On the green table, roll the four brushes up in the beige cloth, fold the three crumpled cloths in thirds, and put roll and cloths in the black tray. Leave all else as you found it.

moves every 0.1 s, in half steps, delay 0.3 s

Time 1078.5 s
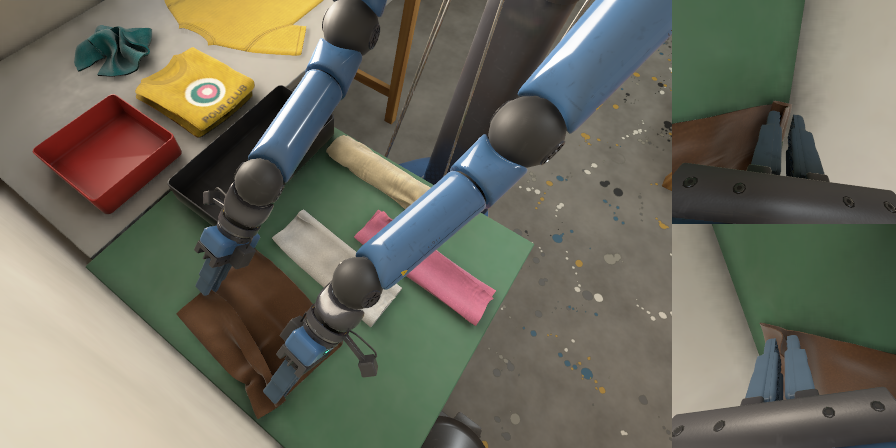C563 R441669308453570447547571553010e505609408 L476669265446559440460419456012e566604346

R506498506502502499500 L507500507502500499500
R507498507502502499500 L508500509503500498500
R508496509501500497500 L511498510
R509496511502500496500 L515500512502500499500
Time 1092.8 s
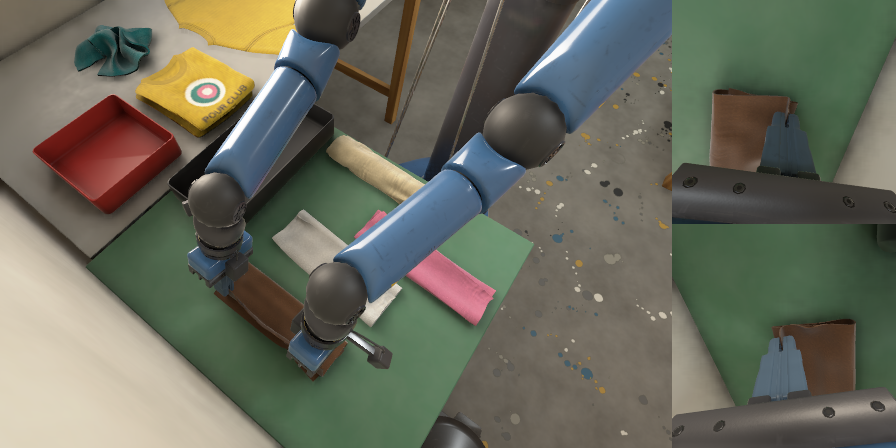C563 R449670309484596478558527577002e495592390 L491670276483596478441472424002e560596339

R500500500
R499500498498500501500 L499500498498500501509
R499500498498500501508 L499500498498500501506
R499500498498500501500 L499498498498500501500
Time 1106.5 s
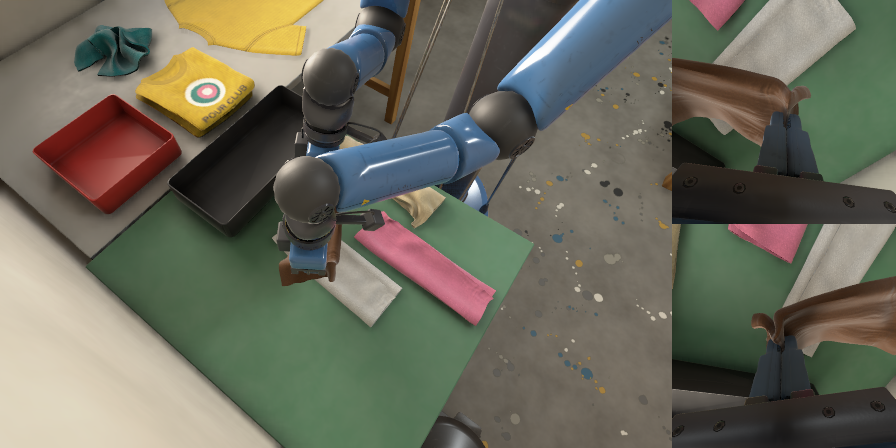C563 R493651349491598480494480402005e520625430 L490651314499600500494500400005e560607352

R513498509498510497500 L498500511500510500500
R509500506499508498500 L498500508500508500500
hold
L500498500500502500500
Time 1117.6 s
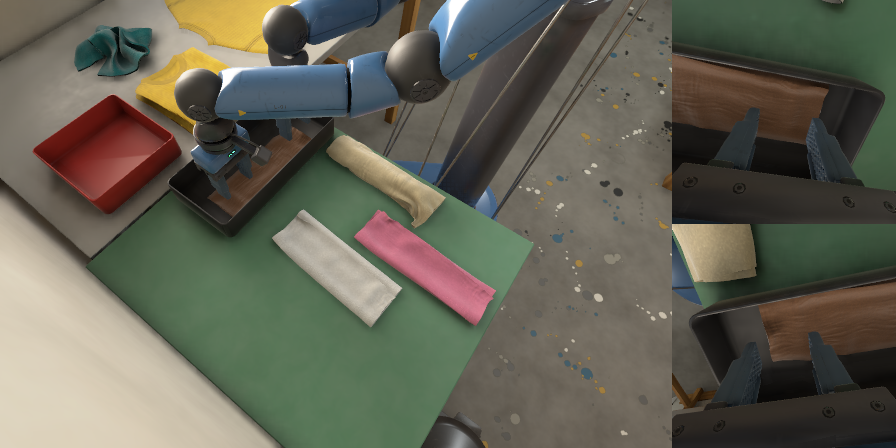C563 R477662398499600499441499419051e529615458 L449662360500600500441500419051e528595367

hold
hold
R502494501499492502500 L503494499
R503490499497484501503 L507488500500500500503
R503490499496478502500 L510484499
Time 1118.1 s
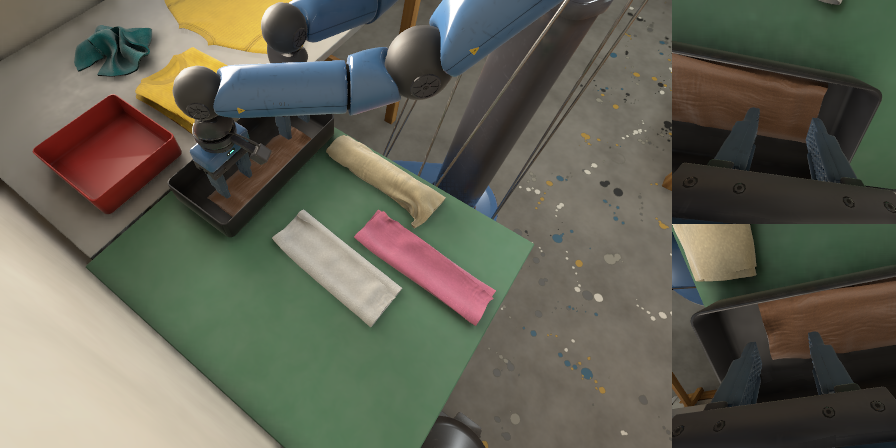C563 R476661398499600499441499419051e529613458 L449661360500600500441500419051e528593368

R502488501497474505504 L512482501501500503500
R502486501497470505500 L514480500
R503482499494468506500 L517478499499500502500
R503484499496468507500 L517480499499500502500
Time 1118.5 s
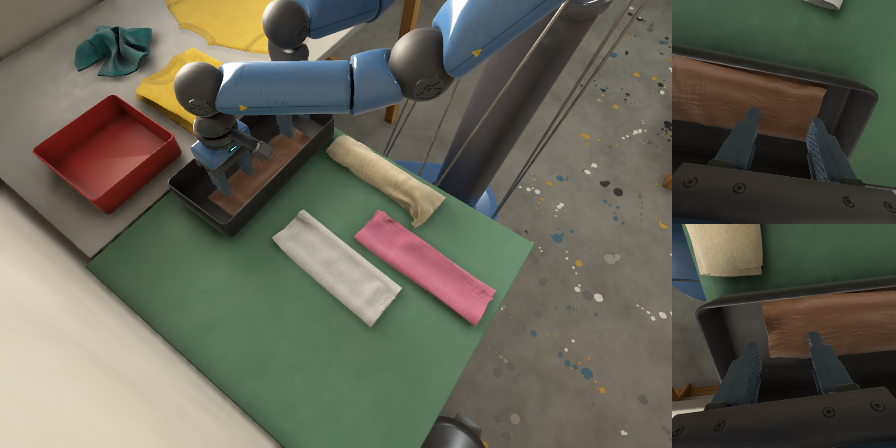C563 R477660398498600497450497414051e530613459 L450659360500600500441500419051e530595368

R503486499496466507503 L519480500501500503504
R504486501497466505500 L519484500
R504488501498466506500 L519486500499500502500
R503490499498466506500 L522490500499500502500
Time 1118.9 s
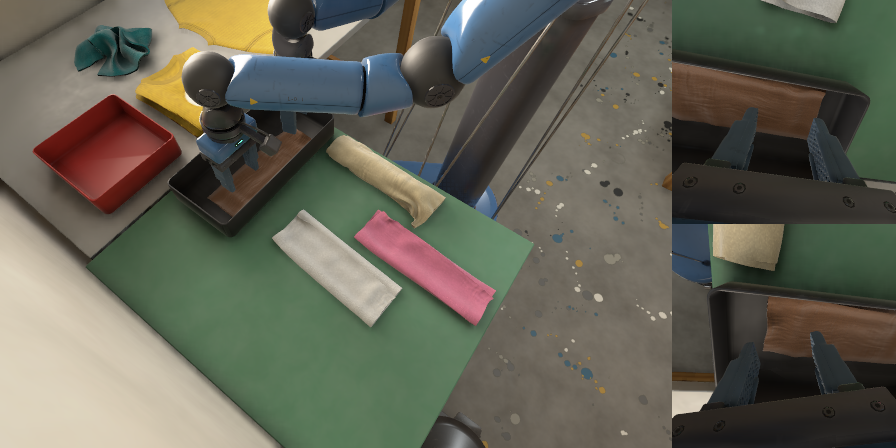C563 R477657398495600493472492404055e532613461 L454655360497600500441498419054e535598368

R504492501498468506504 L522492500499500502504
R506494502500470507500 L523494498499500502500
R506494502501470506500 L524496499501500503500
R507496500501468506500 L528498497501500503500
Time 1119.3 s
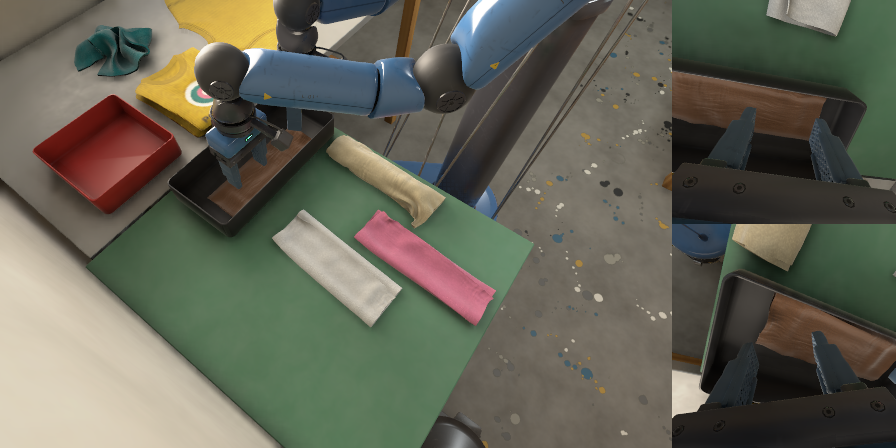C563 R478654398492599489501489401062e534614464 L459651360496600499441497419062e541602368

R510496499501466506505 L531498497499500502505
R510496499501464506500 L533498498499500502500
R510496499500464507500 L535498497501500503500
R513496499500466507500 L537498498501500503500
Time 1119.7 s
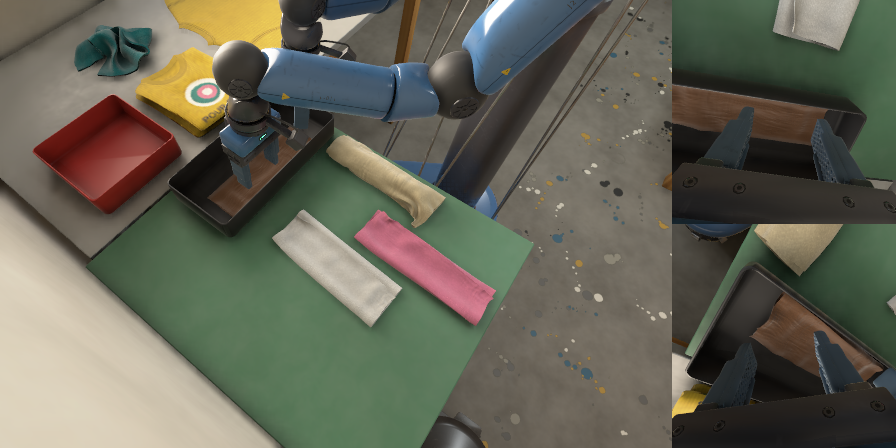C563 R479653398491599488523490403062e535614465 L464651360494600499441496419062e546605368

R513496499503466507504 L537498498499500502504
R513496499503466507500 L535498497499500502500
R512496501501468506500 L534500496501500503500
R512498501501472506500 L534500496501500503500
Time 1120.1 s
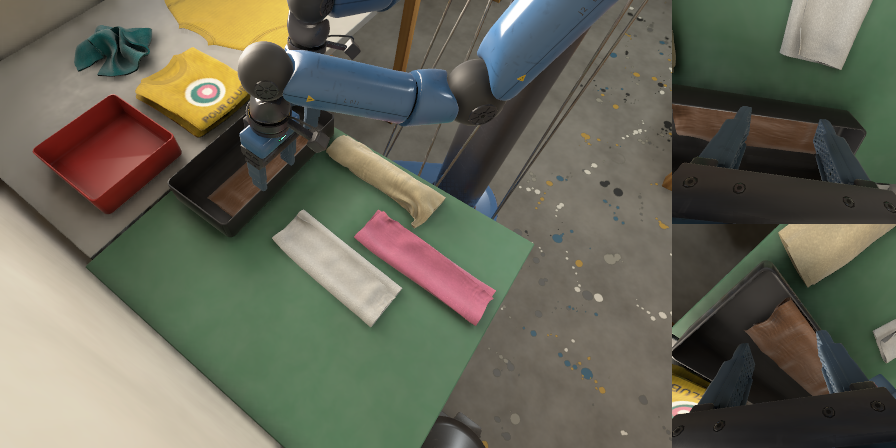C563 R482652398489598485548492413067e537614467 L471650359492600499441494419067e554608369

R510498499501474506503 L531498497499500502503
R510498499501476506500 L527498499499500502500
R508498498502480504500 L524500499
R506498499502484504500 L518500498499500502500
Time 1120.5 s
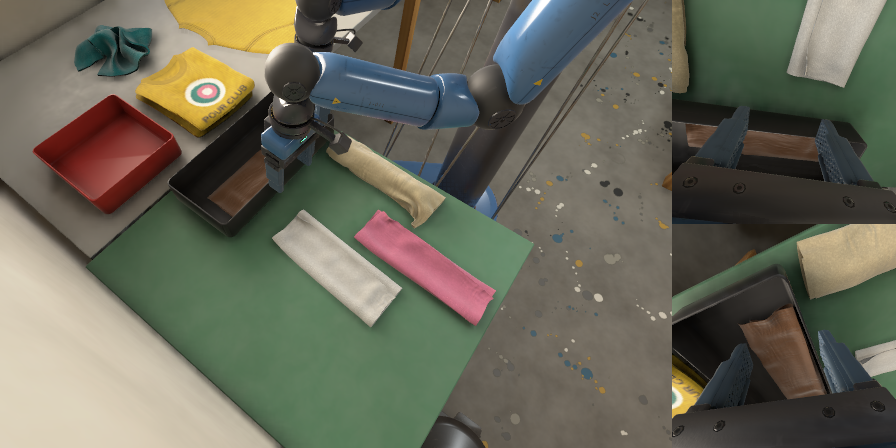C563 R484651398488598484568496427071e538614469 L479650359490599499441493419071e562611369

R504498501501488503500 L514500497
R504500501
hold
hold
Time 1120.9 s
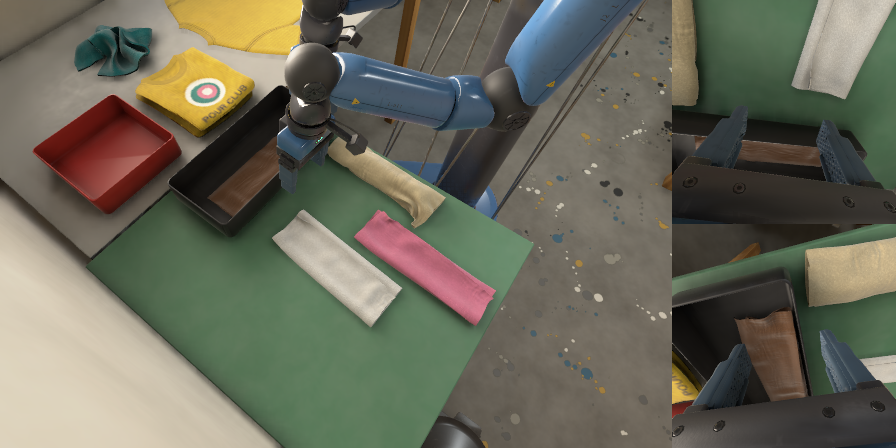C563 R486651398487598484579500439074e539614470 L484650358488599498441492419074e568612370

hold
R504500498503494499503 L512500501
R508500496503486499500 L522500500499500497503
R511498495503480499500 L529500500
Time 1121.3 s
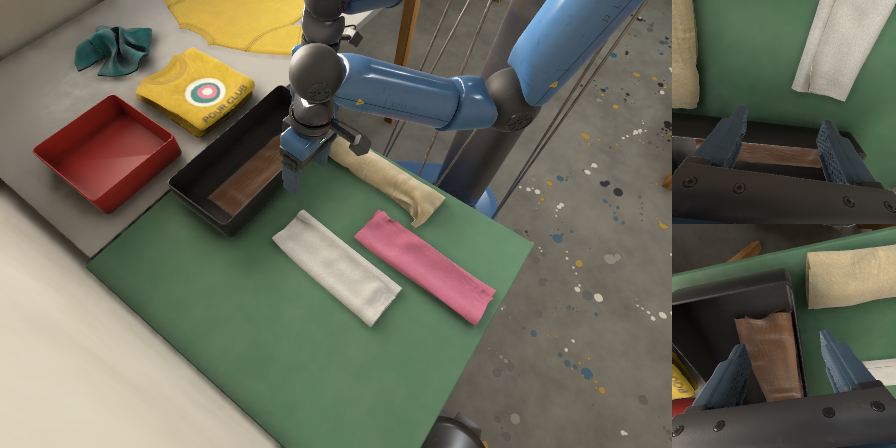C563 R487651398487598483581500441074e539614470 L485650358488599498441491419074e568612370

R515500496504478501500 L534500499499500494505
R516500494504476501500 L539500499499500494500
R516500494503472499503 L540502500499500494500
R519500493503470499500 L543502500499500494500
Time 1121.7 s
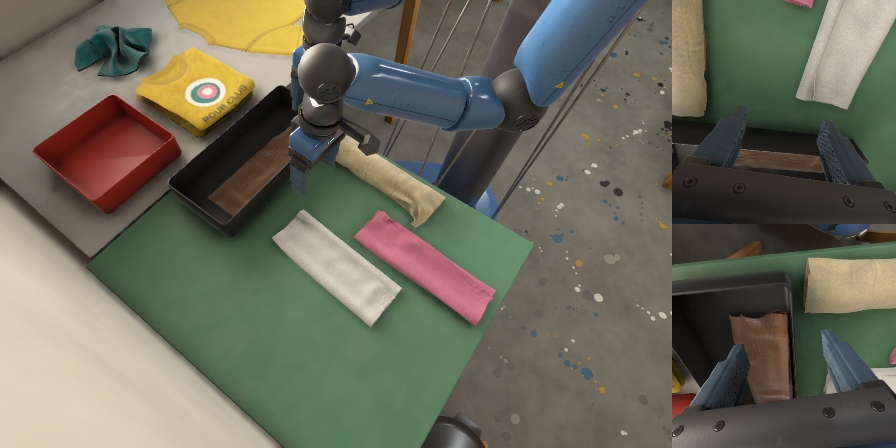C563 R488651397490598484587501451077e539614469 L490650358490599498441492419079e572613371

R520502492504468501500 L543502500499498494503
R520502492504466501500 L547502502497498493500
R520502492504466501504 L547502502497500493500
R520500492503466499500 L545502504499500494500
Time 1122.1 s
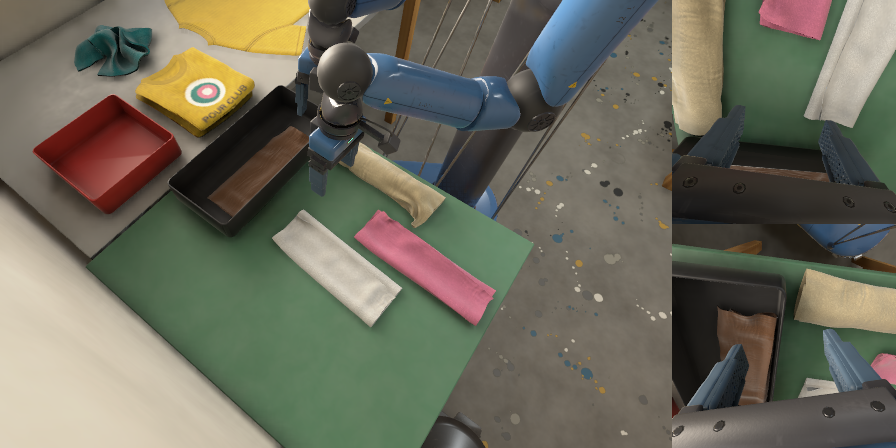C563 R493651395493599485597503474080e538614469 L500650358495600497441494419082e580614372

R520500492503466499500 L545504504499500494503
R520502492503466499500 L543504504499500494500
R520502492503468499503 L540504505499500494500
R517502492503468499500 L537504505499500494500
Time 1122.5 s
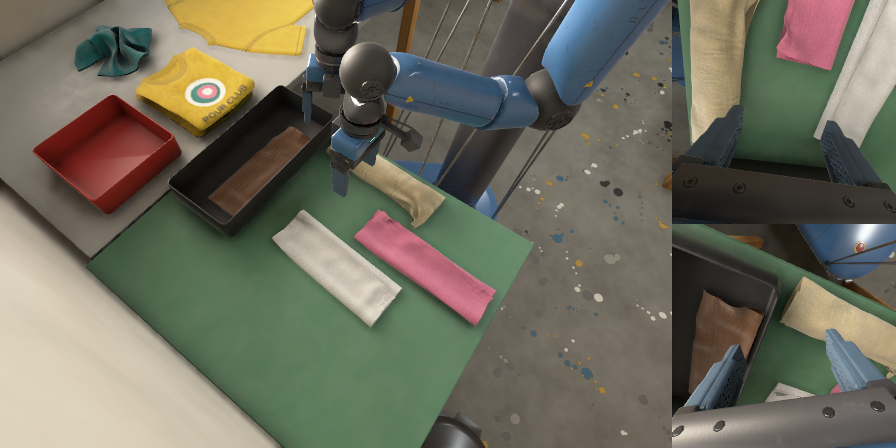C563 R497652393496599486600503497084e538614468 L509651359498600495441495419085e585614373

R517504492503468499500 L534506506499500494503
R519506493503468499500 L533508508
R519510493501468498500 L537510510501500496500
R520512492501466498500 L537512513501500496500
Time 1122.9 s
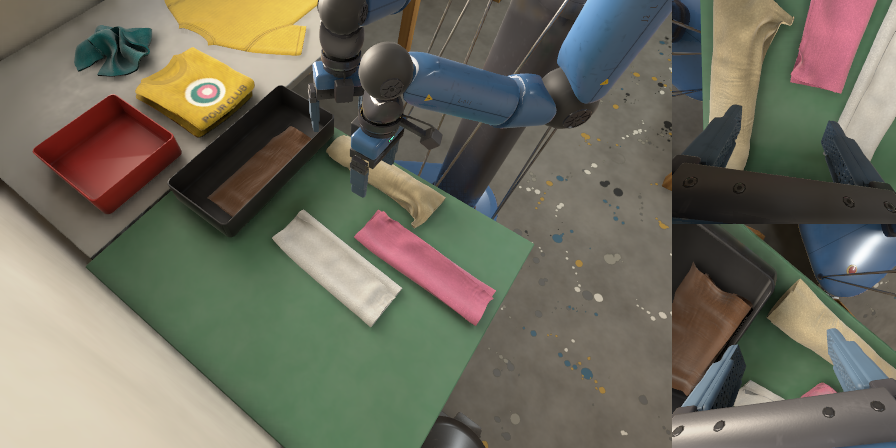C563 R501652391500599488597503525087e537614466 L519652360503600494441497419088e594614374

R521514490501464498504 L536516512498500496500
R520516492501464498500 L536518512498500496500
R520516492500466500505 L536518512501500496504
R520516492498466499500 L534518510
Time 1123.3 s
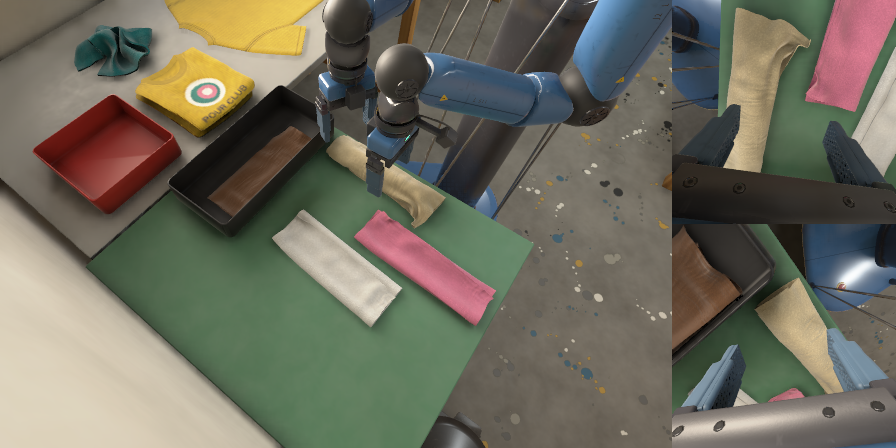C563 R505655390503599490588502547087e537614466 L526654362505600494441498419088e599613374

R517516492499468497500 L529516510499500497500
R513514494501474498500 L527514510
R512514496501478498500 L522514510499500497500
R512510496498482499500 L517512507
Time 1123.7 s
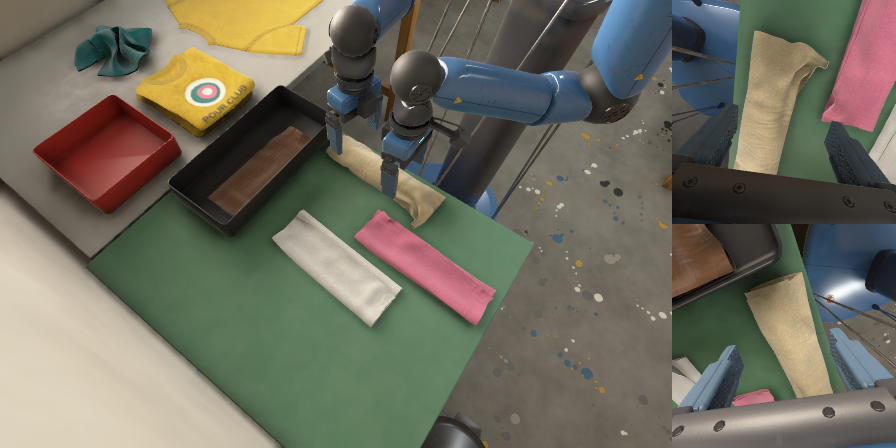C563 R510659388507599491573501568092e537614465 L534659364508599494441499419092e607611374

R507508497498486499500 L513508506
R503504499 L507504504
R500500500500498500500
hold
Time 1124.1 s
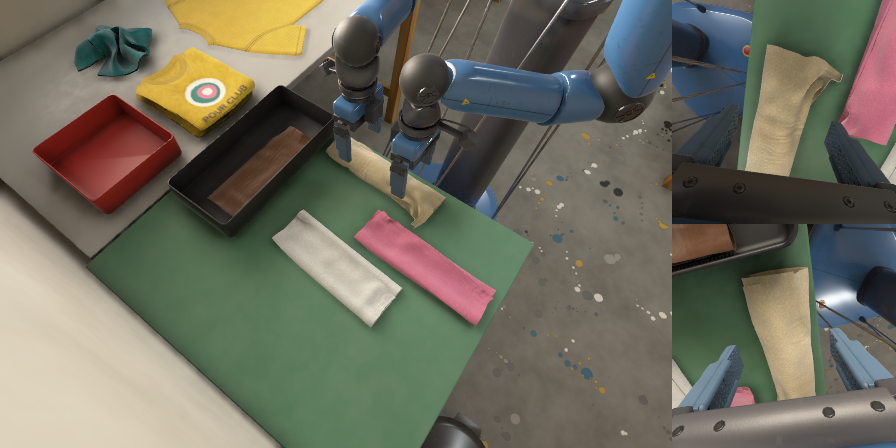C563 R512661387509599493561500579092e537614464 L538661366509599493441500419092e612610374

R500500500
L498502499
R502510501 L498510499
R502522501500502500500 L498520499
R500530500 L498528499499502497500
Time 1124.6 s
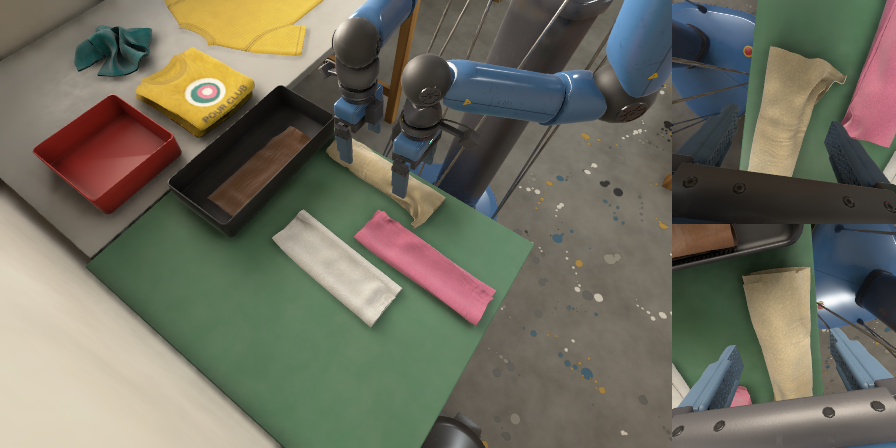C563 R512662387509599493559500581092e537614464 L538662366509599493441500419092e613610374

R501532498501502498500 L497532501499504497500
R500532500501504498500 L496530499500504500500
R500528500 L498528499
R500522500 L500522500
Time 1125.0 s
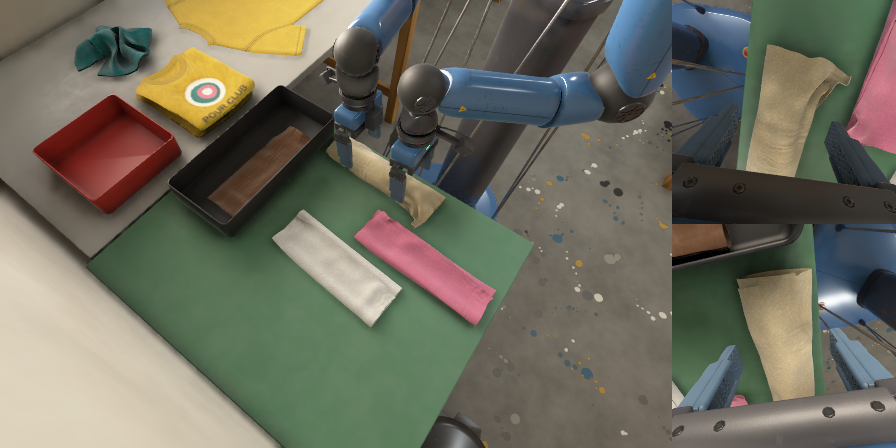C563 R513667387510599493560500580092e537614465 L538667366511599493440501420092e612610374

R500516500 L500516500500502500500
R500510500500502500500 L500512500
R500508500 L500508500
L500504500
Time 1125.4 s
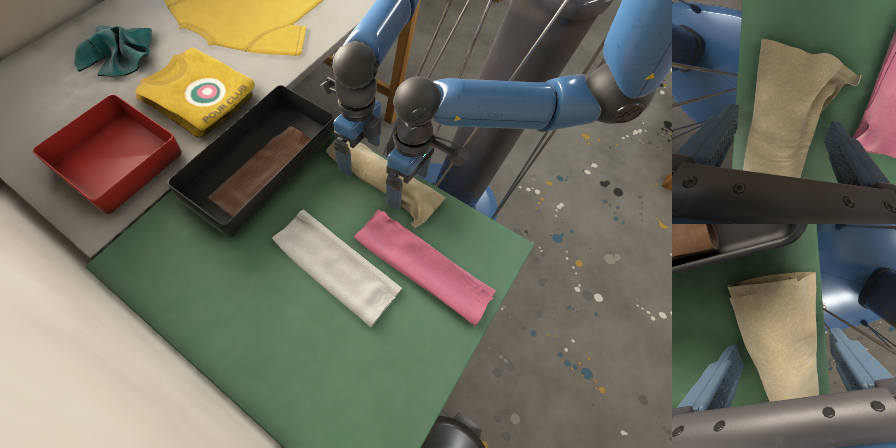C563 R513673387510599493561499579092e537614464 L538673366510599493439501421092e611610374

hold
hold
R502500501500500500497 L500500500500500500497
hold
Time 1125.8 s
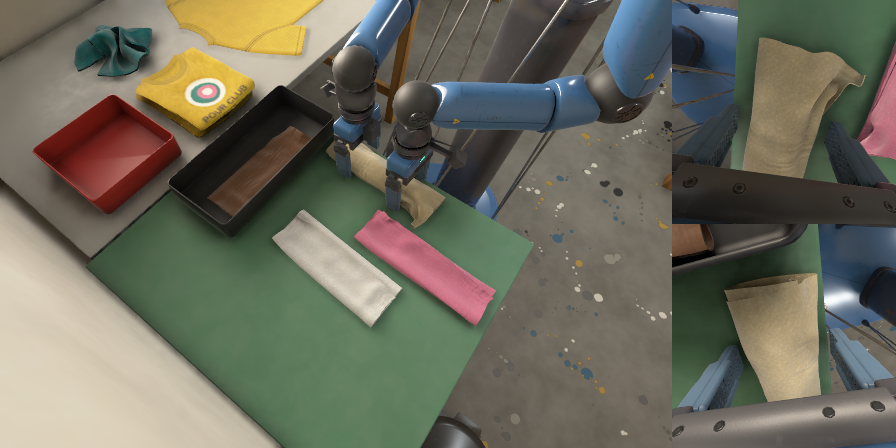C563 R512674387510599493562499578092e537614464 L538674366510599493438501421092e611610374

R500500500
hold
hold
hold
R500498500500500500497 L502498501500500500497
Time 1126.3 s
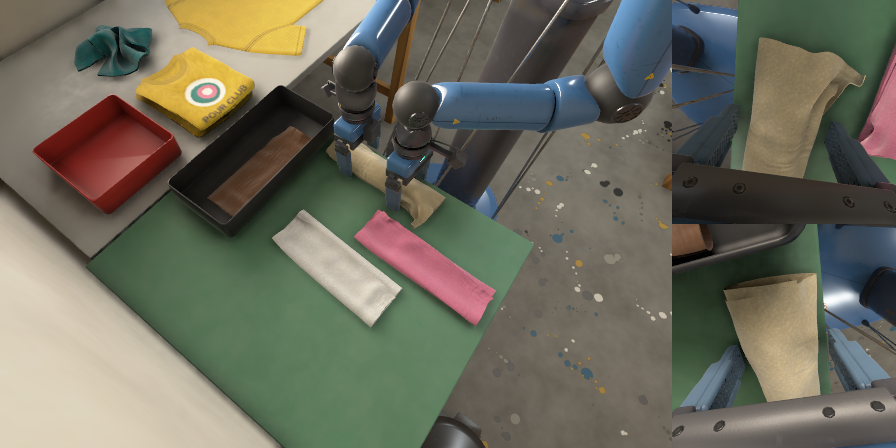C563 R513674387510599493562499578089e537614464 L538674366510599493438501421089e611610374

hold
R500500500499500502497 L500500500500500500497
hold
R500500500500500500500
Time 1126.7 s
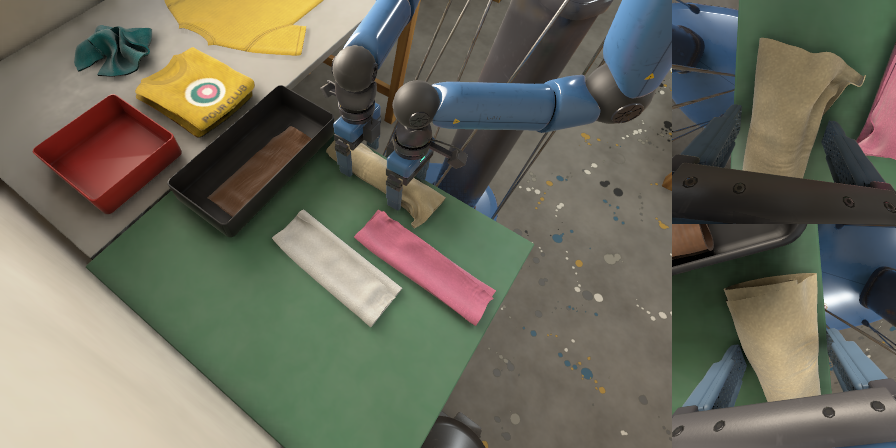C563 R513674387510599493562499578086e537614464 L538674366510599493438501421086e611610374

hold
R500500500500500500497 L500500500500500500497
hold
R500500500500500500497 L500500500500500500497
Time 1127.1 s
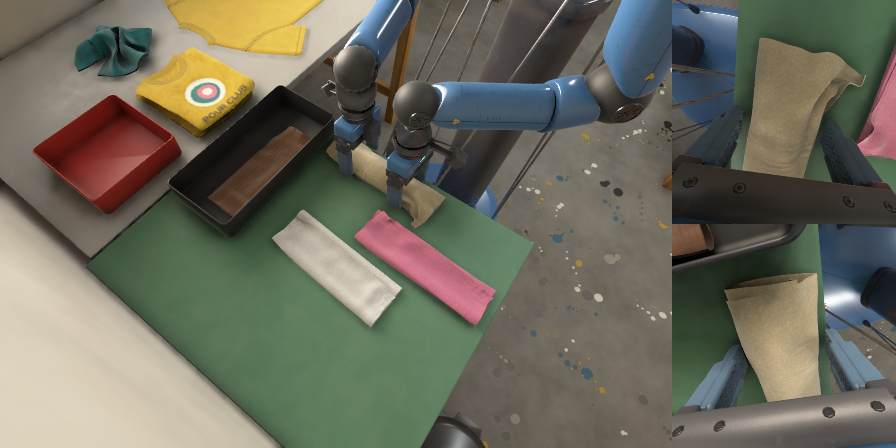C563 R513674387510599493562500578083e537614465 L538674366510599493438501421083e611610374

hold
R500498500500500500497 L500498500500500500497
hold
R500500500500500500497 L500500500500500500497
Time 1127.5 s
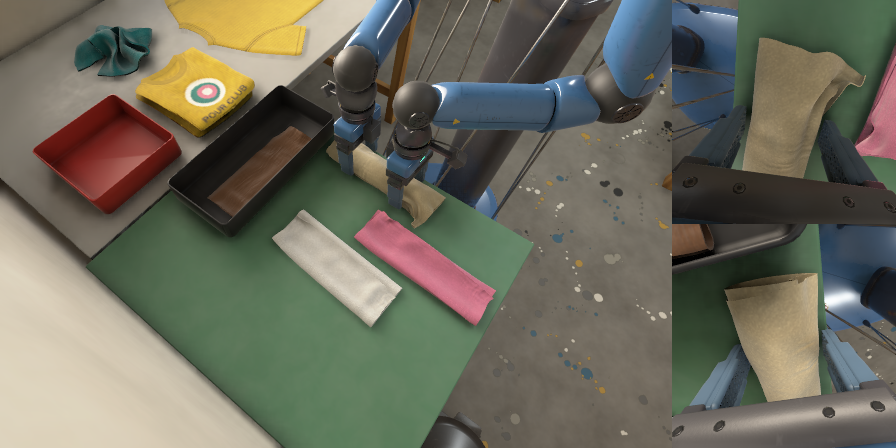C563 R513674386510599493562500578077e537614465 L538674366510599493438501421077e611610374

hold
R500500500500500500497 L500500500500500500497
hold
R502498501500500500497
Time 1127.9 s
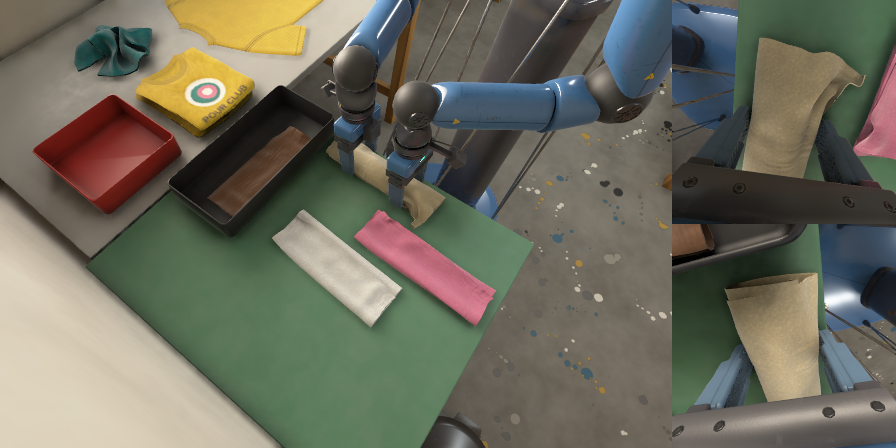C563 R513674387510599493562499578071e537614465 L538674366510599493438501421071e611610374

hold
R500500500
hold
R500500500500500500497 L502500501500500500497
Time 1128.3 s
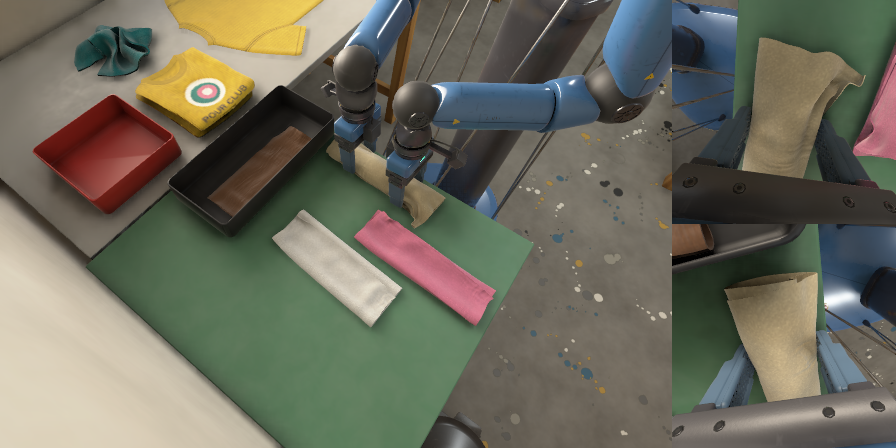C563 R513674387510599493562499578065e537614465 L538674366510599493438501421068e611610374

hold
R500500500500500500497
hold
L500498500500500500497
hold
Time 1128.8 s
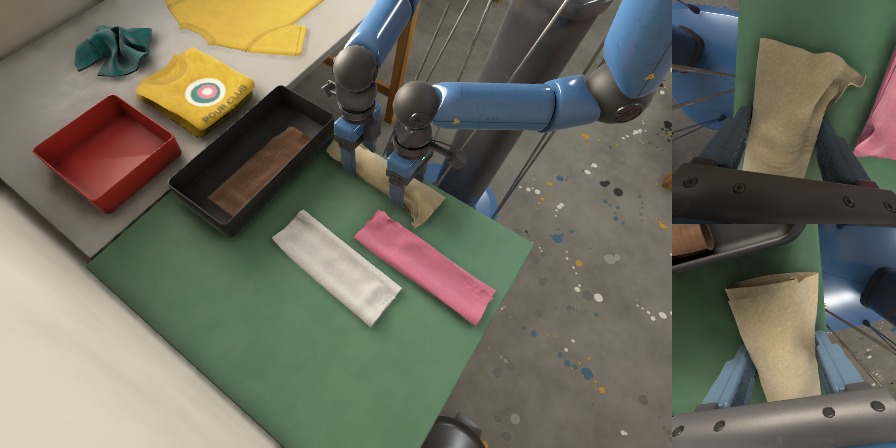C563 R513674387510599493562499578062e537614465 L538674366510599493438501421068e611610374

L500500500500500500497
hold
L500500500500500500497
hold
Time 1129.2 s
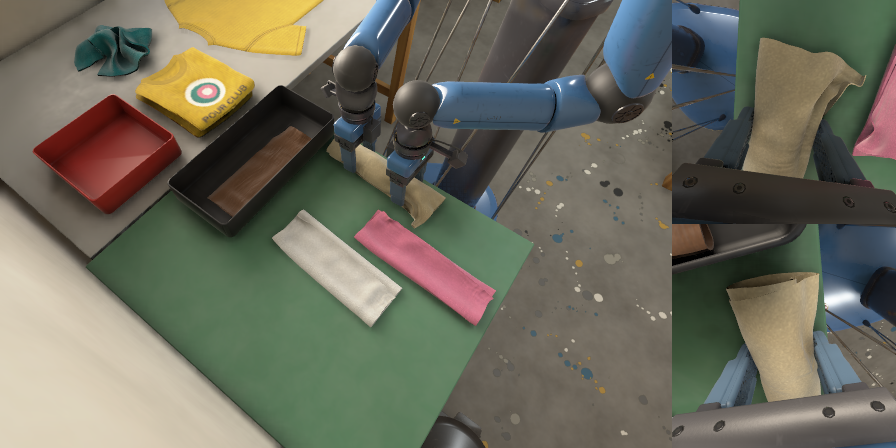C563 R513674387510599493562499578059e537614465 L538674366510599493438501421062e611610374

hold
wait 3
L500500500500500500503
hold
hold
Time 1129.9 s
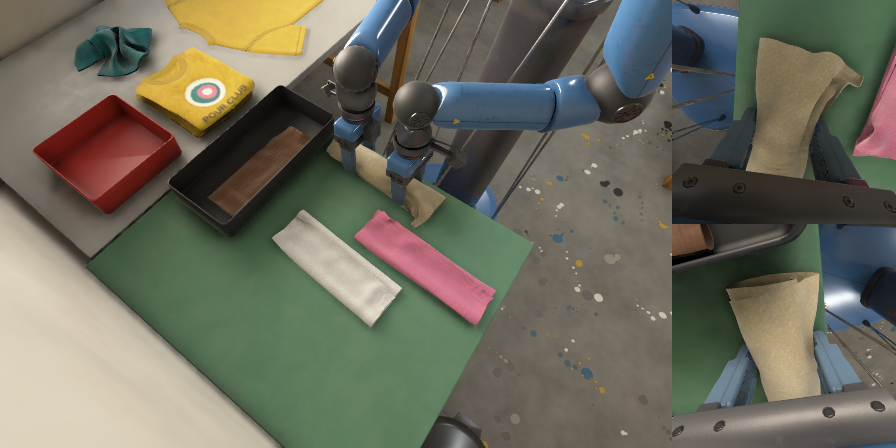C563 R513674386510599493562499578059e537614465 L538674366510599493438501421057e611610374

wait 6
L500498500500500500497
hold
L500500500500500500509
hold
hold
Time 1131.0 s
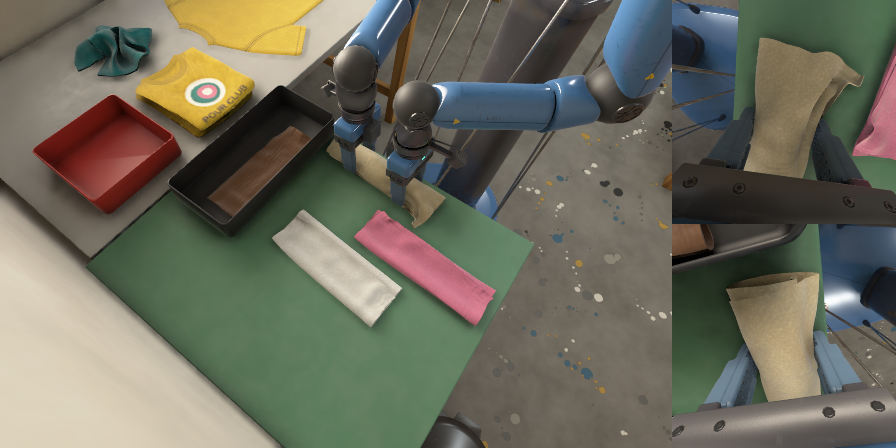C563 R513674386510599493562499578059e537614465 L538674366510599493438501421060e611610374

hold
hold
hold
hold
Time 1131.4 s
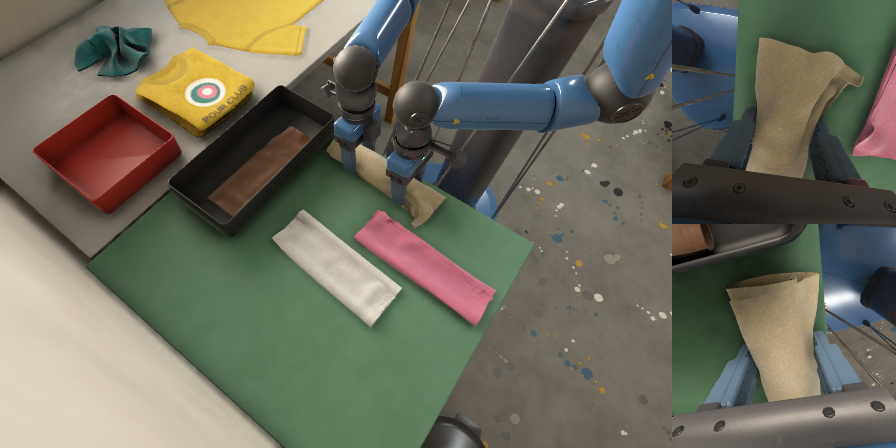C563 R513674386510599493562499578059e537614465 L538674366510599493438501421059e611610374

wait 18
R500498500500500500497 L500500500500500500497
hold
R500500500
hold
R500500500500500500497
L500498500500500500497
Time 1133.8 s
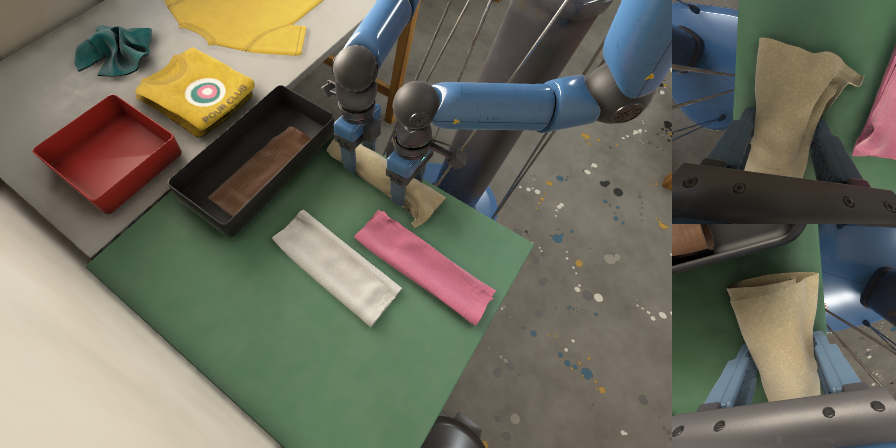C563 R513674386510599493562499578057e537614465 L538674366510599493438501421059e611610374

R500500500500500500497
L500500500500500500497
hold
hold
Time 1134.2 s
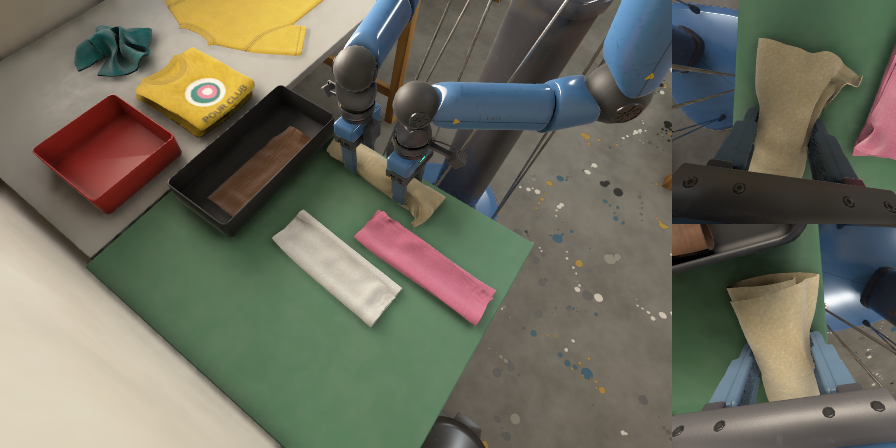C563 R513674386510599493562499578050e537614465 L538674366510599493438501421053e611610374

R500498500500500500497 L500500500500500500497
hold
R500500500500500500497 L500500500500500500497
hold
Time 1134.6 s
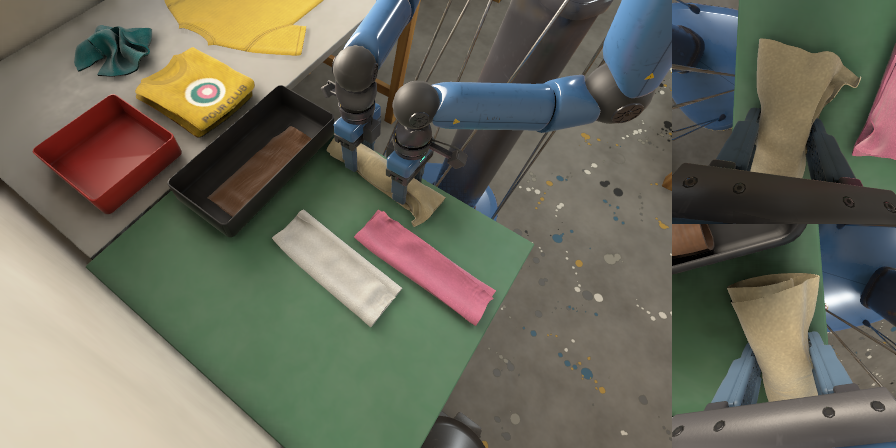C563 R513674386510599493562499578047e537614465 L538674366510599493438501421047e611610374

hold
hold
R500500500500500500497 L500498500500500500497
hold
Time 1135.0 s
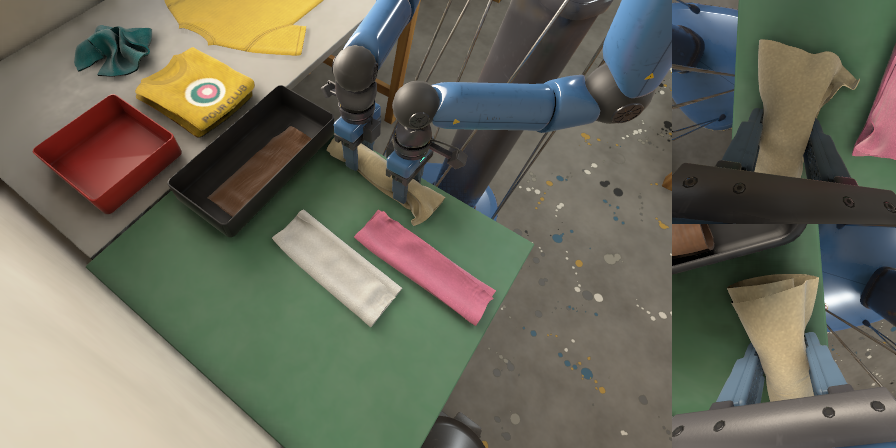C563 R513674386510599493562499578045e537614465 L538674366510599493438501421044e611610374

L500500500
hold
R502500501500500500497 L500500500500500500497
L500500500500500500496
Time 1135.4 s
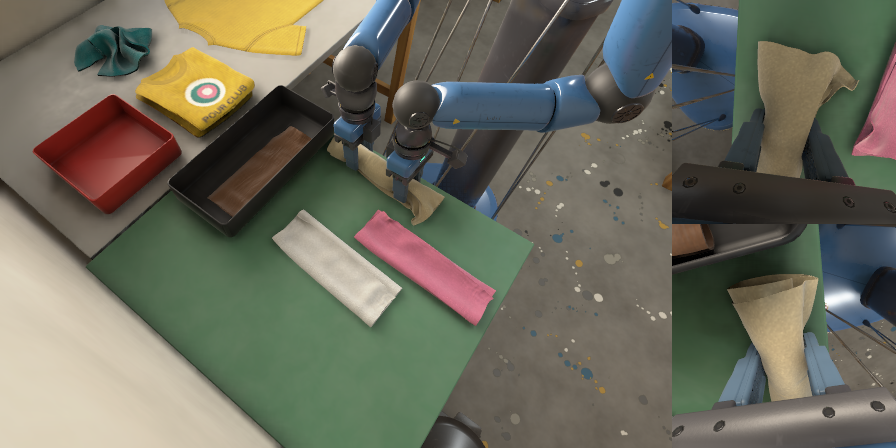C563 R513674386510599493562499578042e537614465 L538674366510599493438501421041e611610374

hold
L502500501500500500503
hold
L500498500
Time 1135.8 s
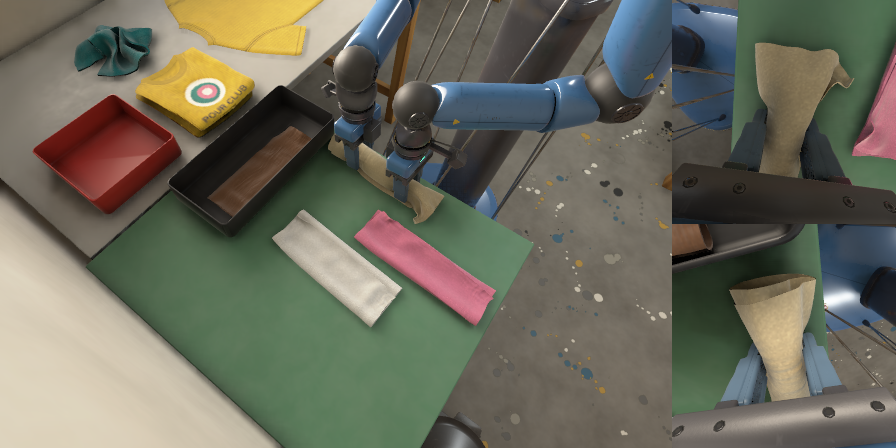C563 R513674387510599493562499578039e537614465 L538674366510599493438501421037e611610374

hold
hold
hold
hold
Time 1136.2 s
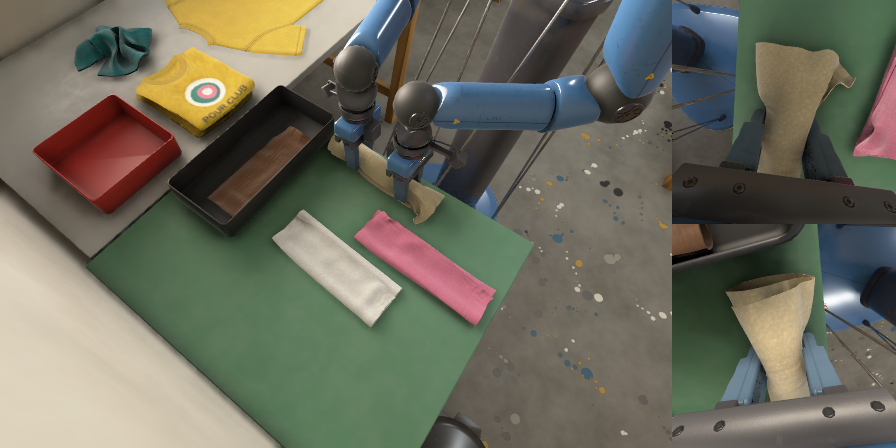C563 R513674387510599493562499578039e537614465 L538674366510599493438501421040e611610374

hold
R500498500500500500497 L500500500500500500497
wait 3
R500500500500500500497 L500500500500500500497
hold
hold
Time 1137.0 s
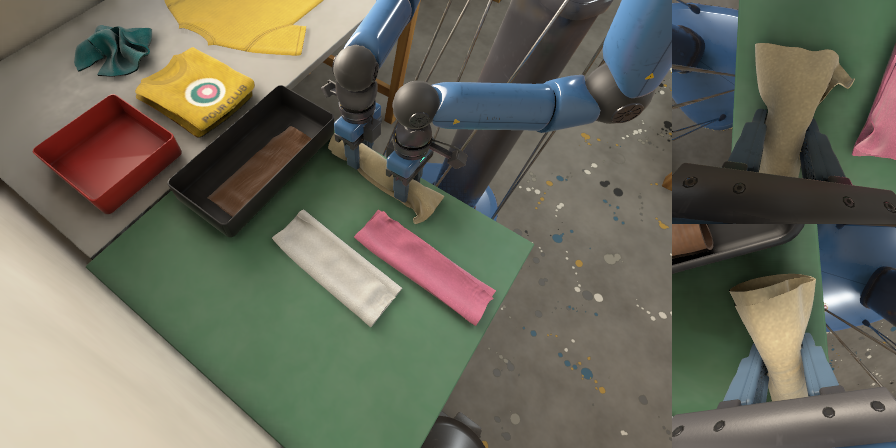C563 R513674387510599493562499578036e537614465 L538674366510599493438501421037e611610374

hold
R499500502500500500497 L500500500500500500497
hold
R500500500 L500500500500500500497
hold
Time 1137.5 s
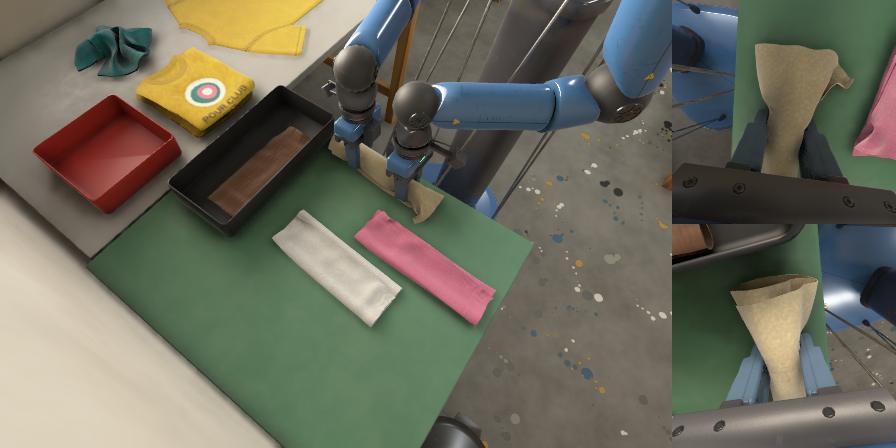C563 R513674387510599493562499578030e537614465 L538674366510599493438501421032e611610374

R500500500500500500497 L500500500500500500497
hold
R502500501500500500497
hold
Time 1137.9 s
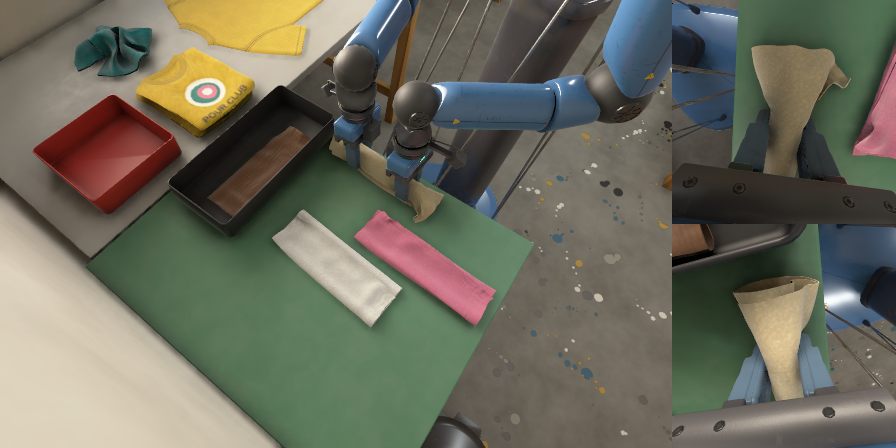C563 R513674387510599493562499578030e537614465 L538674366510599493438501422031e611610374

L500502500
hold
hold
hold
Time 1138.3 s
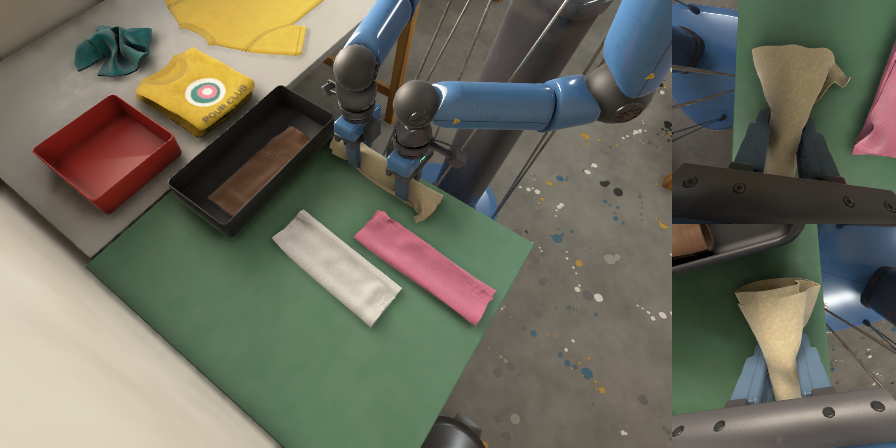C563 R513674387510599493562500578028e537614465 L538674366510599493438501422031e611610374

R500500500500500500497 L500500500
R500498500
R500494500 L500496500
R500492500 L500492500500498500497
R500490500 L500490500
R500488500 L498488499500500500500
